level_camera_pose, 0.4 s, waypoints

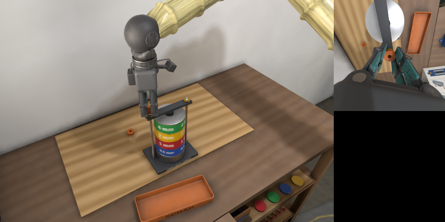R -66 480 573, 0 100 0, 7 0 -100, 24. Base. Camera 748, -2 65 76, 100 3 0
R484620393500600500507500400024 B500500500

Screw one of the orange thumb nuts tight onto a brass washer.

R484621393500600500507500400015
